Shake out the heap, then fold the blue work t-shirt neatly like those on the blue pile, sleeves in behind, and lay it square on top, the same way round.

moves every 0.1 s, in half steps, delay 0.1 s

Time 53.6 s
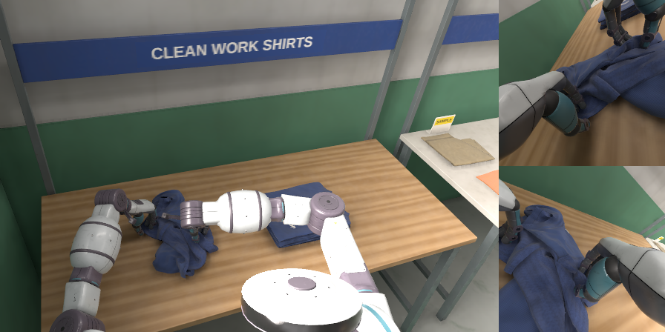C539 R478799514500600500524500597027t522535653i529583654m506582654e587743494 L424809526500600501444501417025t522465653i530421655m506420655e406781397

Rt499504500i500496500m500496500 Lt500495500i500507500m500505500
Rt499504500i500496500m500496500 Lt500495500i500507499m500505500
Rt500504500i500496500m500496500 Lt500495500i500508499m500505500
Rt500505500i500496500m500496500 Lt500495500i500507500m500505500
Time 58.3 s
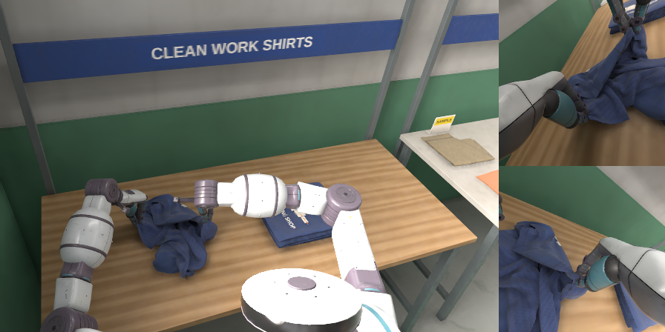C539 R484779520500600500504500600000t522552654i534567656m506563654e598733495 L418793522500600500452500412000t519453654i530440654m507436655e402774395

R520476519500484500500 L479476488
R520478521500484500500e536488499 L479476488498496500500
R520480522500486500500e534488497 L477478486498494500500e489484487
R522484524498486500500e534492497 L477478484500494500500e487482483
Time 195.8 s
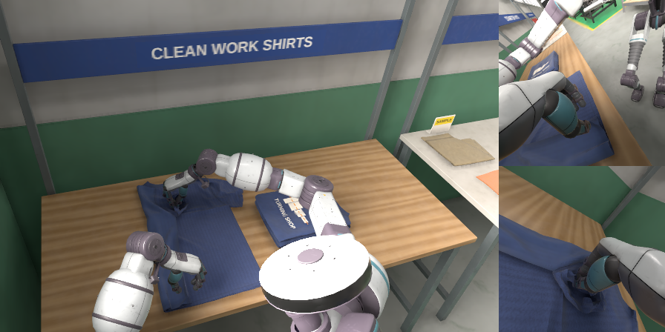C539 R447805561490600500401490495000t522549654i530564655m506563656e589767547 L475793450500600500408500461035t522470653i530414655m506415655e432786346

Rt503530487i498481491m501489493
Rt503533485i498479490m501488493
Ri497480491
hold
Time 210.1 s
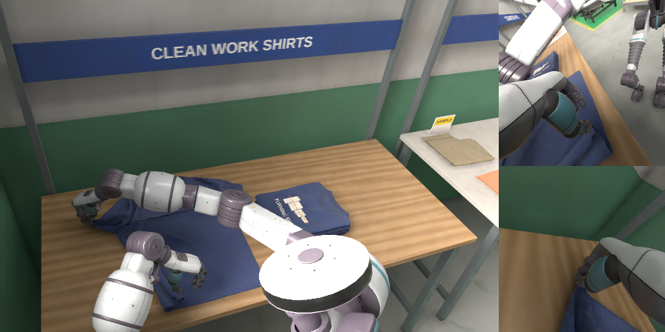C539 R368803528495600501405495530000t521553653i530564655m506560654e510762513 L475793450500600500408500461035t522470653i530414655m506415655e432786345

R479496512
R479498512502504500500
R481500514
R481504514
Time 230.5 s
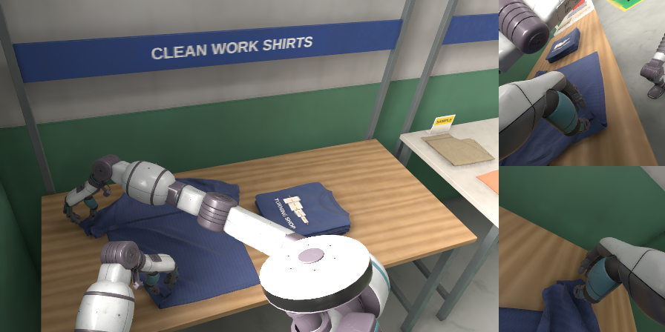C539 R365798526500600500403500477030t521533653i530583655m506583655e495752496 L454800453500600499425500434026t521465653i530419654m506419655e432788336

R496528500502502500500 L500524498
R498528502 L500522500
R500524500 L500520500
R500518498 L500514500
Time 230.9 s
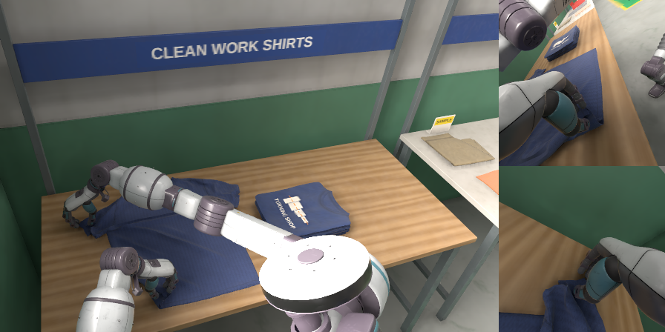C539 R364804525500600500402500479030t521533653i530583655m506583655e493753493 L454804452500600500425500434026t521465653i530419654m506419655e433790334

R500510500 L500508500
hold
hold
hold
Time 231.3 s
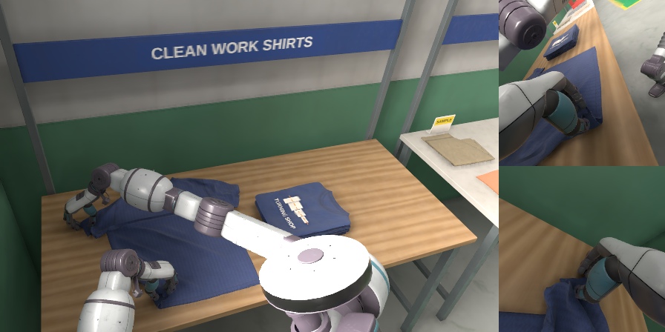C539 R364806525500600500402500479030t521533653i530583655m506583654e493754493 L454806452500600500425500434026t521465653i530419654m506419655e434791334

hold
hold
hold
L500498500
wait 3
Lt500495500i500503500m500504500
Lt500494500i500504500m500505500
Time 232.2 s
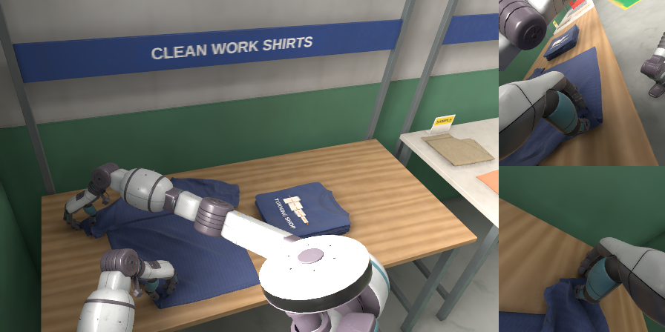C539 R364806525500600500402500479030t521533653i530583655m506583654e493754493 L454806452500600500425500434026t521465653i530419654m506419655e434791334

Lt500494500i500504500m500505500
Lt500495500i500504500m500505500
Lt500495500i500504500m500505500
Lt500495500i500504500m500505500
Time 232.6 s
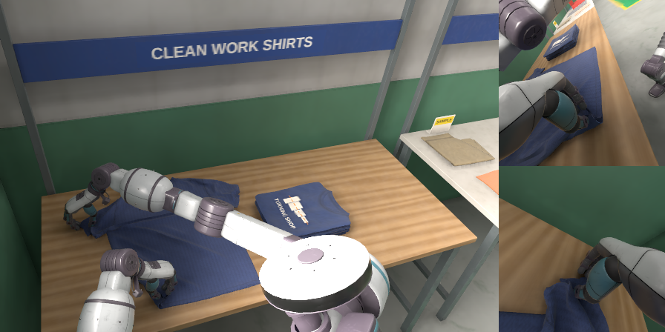C539 R364806525500600500402500479030t521533653i530583655m506583654e493754493 L454806452500600500425500434013t521458653i530424654m506425655e434791334

Lt500495500i500505500m500506500
Lt500495500i500505500m500506500
Lt500495500i500505500m500506500
Lt500495500i500505500m500506500
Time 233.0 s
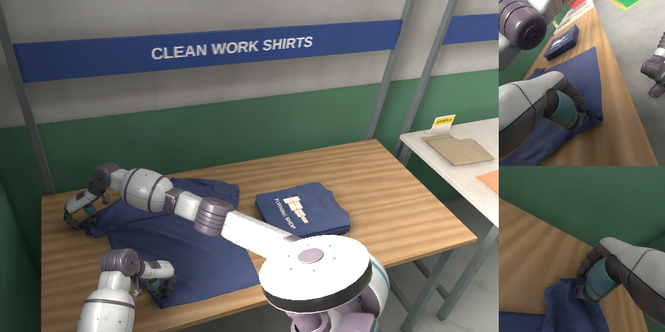C539 R364806525500600500402500479030t521533653i530583655m506583654e493754493 L454806452500600500425500434002t521453654i530429655m506432655e434791334

Lt500495500i500505500m500506500
Lt500493499i500506500m500506499
Lt500493499i500507499
Lt500495499i500505499m500503499
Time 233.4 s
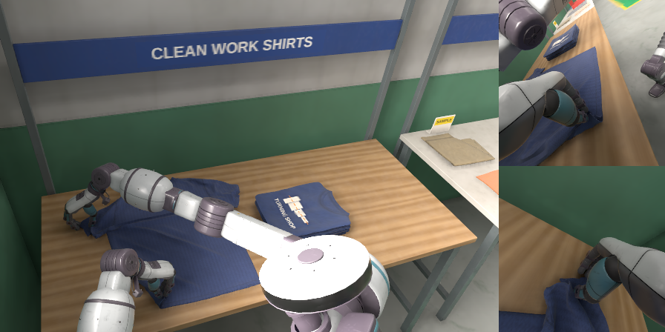C539 R364806525500600500402500479030t521533653i530583655m506583654e493754493 L454806452500600500425500434000t521451655i530433656m506436656e434791334

Lt501484495i499510496m501507497
Lt503472489i499517493m501511495
Lt504464484i498521490m501513493
hold
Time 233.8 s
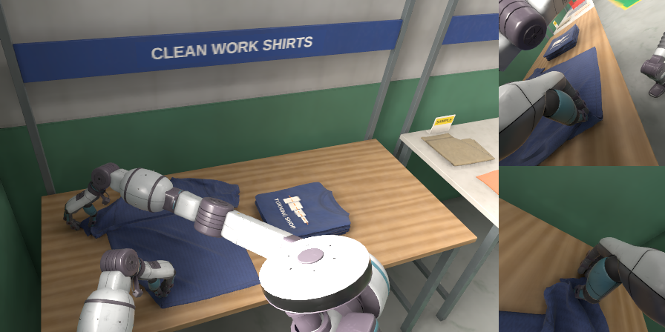C539 R364806525500600500402500479030t521533653i530583655m506583654e493754493 L454806452500600500425500434000t521448654i531438654m505436656e434791334

hold
Li494517492
Lt503471487
Li493515493
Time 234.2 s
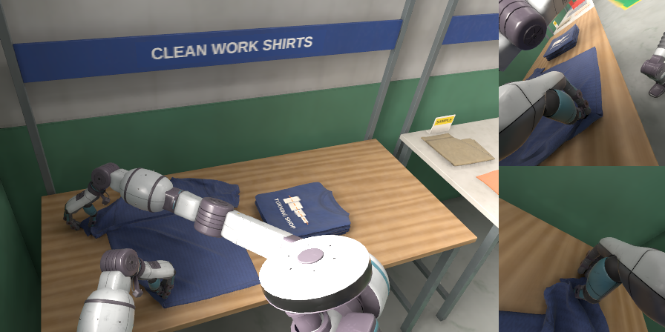C539 R364806525500600500402500479030t521533653i530583655m506583654e493754493 L454806452500600500425500434000t521434649i536443653m504442654e434791334

Lt504486492i493510495
hold
Li496513493
Lt506486493i499516492m501501501
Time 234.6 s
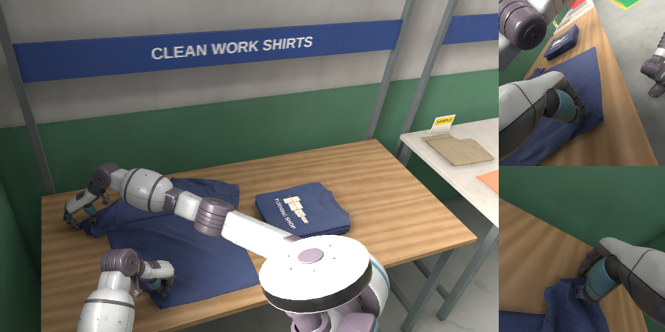C539 R364806525500600500402500479030t521533653i530583655m506583654e493754493 L454806452500600500425500434000t518431647i529440653m506449647e434791334

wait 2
Li496513494
hold
R500502500
R500504500
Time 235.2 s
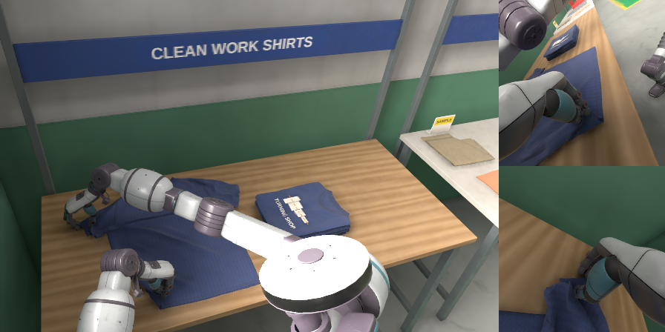C539 R364806525500600500402500479030t521533653i530583655m506583654e493754493 L454806452500600500425500434000t521431648i534442653m507449649e434791334

R500506498
R500508498
hold
hold
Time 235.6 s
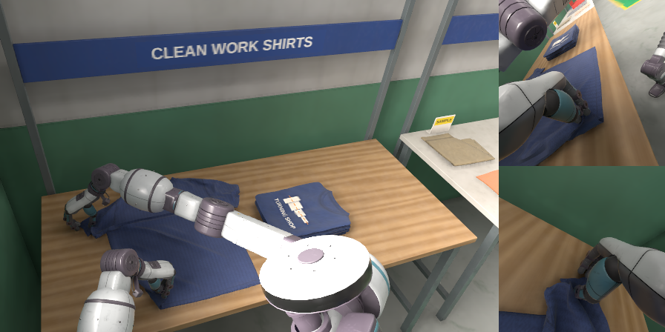C539 R364807525500600501402500479030t521533653i530583655m506582654e493755493 L454806452500600500425500434000t521431648i534442653m507449649e434791334

hold
Rm499501501
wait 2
R500508502t500502500i500497500m500499501
Rt500505500i500495500m500496500
Ri500495500m500496500
Rt500505500i500494500m500496500
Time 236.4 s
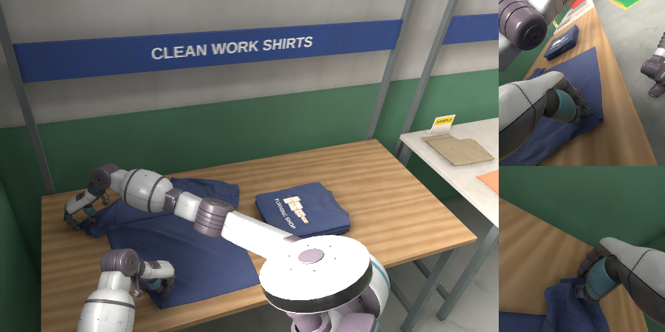C539 R364807525500600501402500478024t521535653i530579655m505580654e493754493 L454806452500600501425500434000t521431648i534442653m507449649e434791334

Rt500504500i500494500m500496501
Rt500505500i500494500m500496501
Rt500505500i500494500m500496501
Rt500505500i500494500m500495500
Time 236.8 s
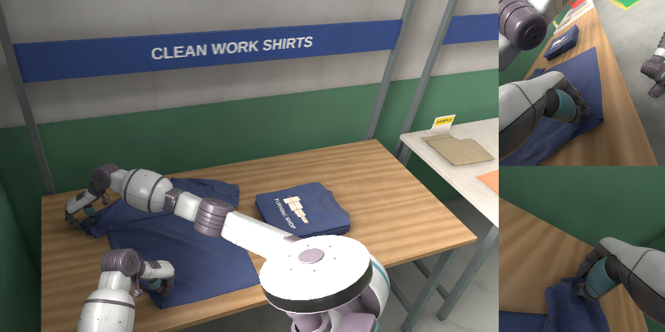C539 R364807525500600501402500479014t521539653i530572655m505574654e493754493 L454806452500600501425500434000t521431648i534442653m507449649e434791334

Rt500506500i500494500m500495500
Rt500506499i500494499m500495500
Rt500507499i500493499m500496500
Rt501506499i500494499m500496500
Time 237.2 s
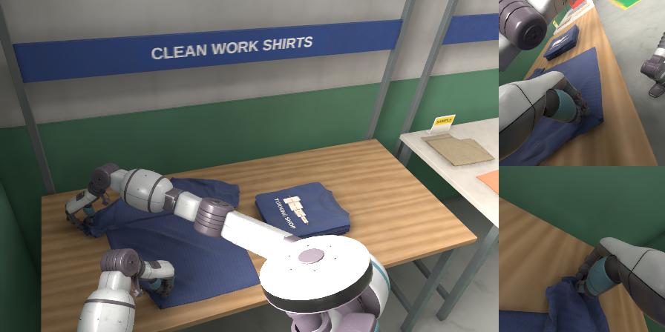C539 R364807525500600501402500479002t521544653i530565655m505568654e493754493 L454806452500600501425500434000t521431648i534442653m507449649e434791334

Rt501505500m500496501
Rt501501500m500496501
Rm500495500
Rt502512497i499492498m501498499
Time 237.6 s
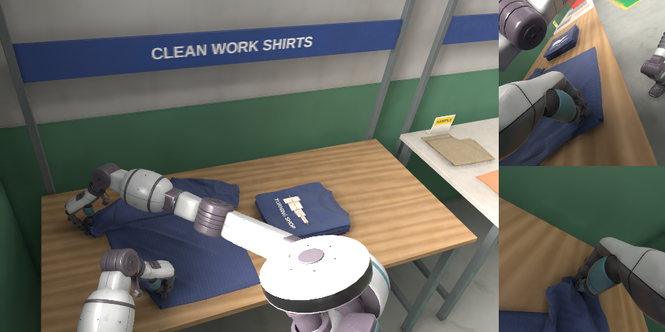C539 R364807525500600501402500479000t521544654i530563655m505563655e493754493 L454806452500600501425500434000t521431648i534442653m507449649e434791334

Rt503523492i499486494m501496497
Rt504534486i499479490m501493495
R500506500t505534486i499478490m501492495
R502506500
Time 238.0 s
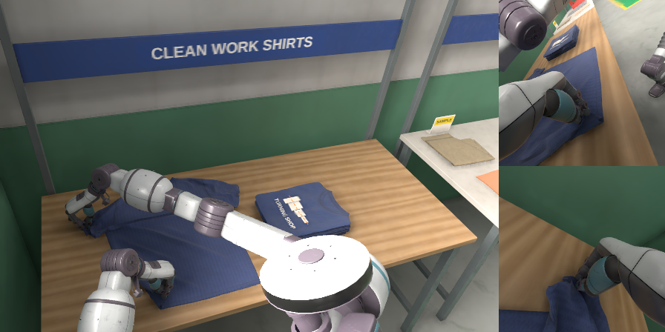C539 R364807525500600501402500479000t520547653i529563655m506561653e493754493 L454806452500600501425500434000t521431648i534442653m507449649e434791334

R504506502t505532487
Rm500492496
R506508502
R506508502
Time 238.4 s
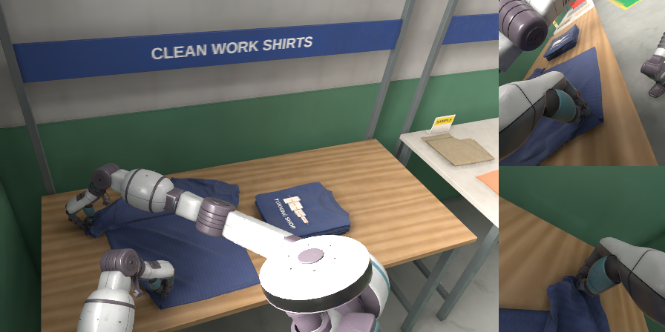C539 R364807525500600501402500478000t520547653i529563655m507562653e494756495 L454806452500600501425500434000t521431648i534442653m507449649e434791334

R506508504
R506508504
R506508504
R506508504
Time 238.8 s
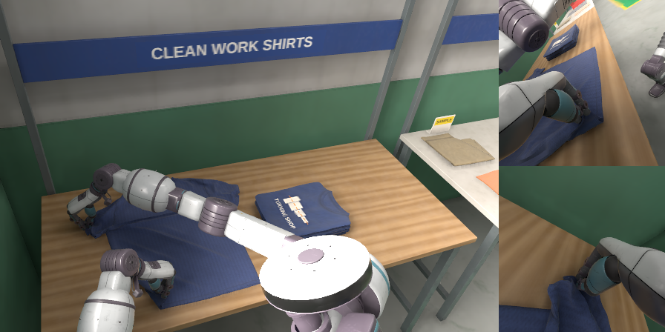C539 R366807525500600501402500478000t520547653i529563655m506562653e496757497 L454806452500600501425500434000t521431648i534442653m507449649e434791334

R506508504
hold
hold
hold
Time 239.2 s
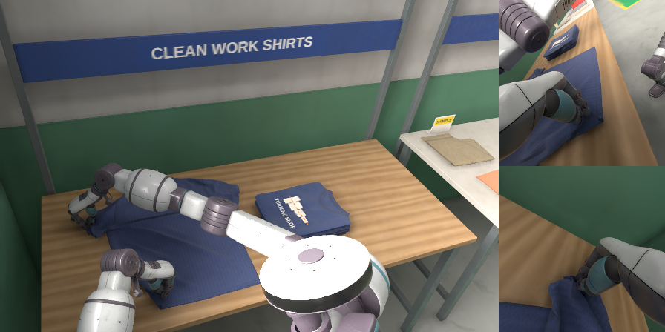C539 R367807525500600501402500479000t520547653i529563655m506562653e498759499 L454806452500600501425500434000t521431648i534442653m507449649e434791334

R504500502 L502496500
R506492504 L504492502
R508486505 L504490502
R508480505 L504490502
R508478505 L504490500
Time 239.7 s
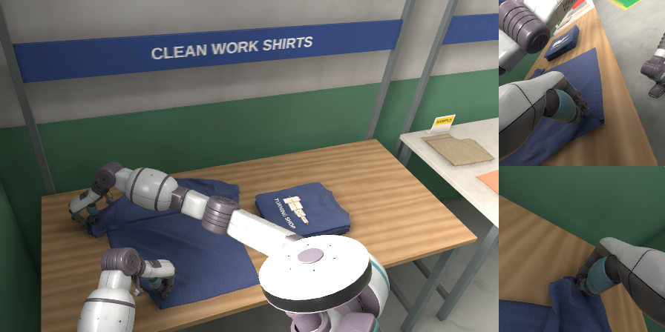C539 R368805526500600501402500479000t520547653i529563655m506562653e499759501 L454805452500600500425500434000t521431648i534442653m507449649e434791335

R506480502 L504490500
R504484502 L504490500
R504488502 L504492500
R502492502 L502496500
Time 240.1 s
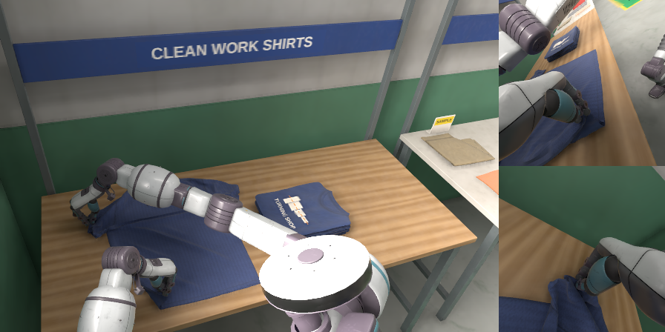C539 R369802526500600501402500479000t520547653i529563655m506562653e501758503 L455803452500600501425500434000t521431648i534442653m507449649e433790335

hold
hold
R500500500 Lt500517506i496494502m499487506
hold
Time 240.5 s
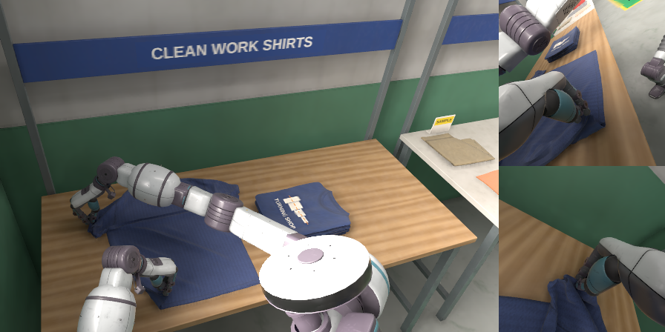C539 R369801526500600501402500479000t520547653i529563655m506562653e501758504 L455802452500600501425500434000t521431648i534442653m507449649e433790335

Li497495502
Lt500518505i499497501m498486506
Li500497501
Lt499517504
